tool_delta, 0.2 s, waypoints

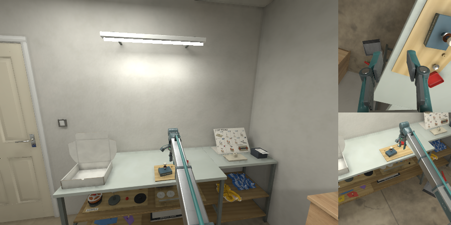R 29 550 907, 0 100 0, -55 0 84, 40. Base. Camera 765, 0 18 98, 100 0 0

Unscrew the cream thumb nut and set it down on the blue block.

R493548509500500523500 B500500500
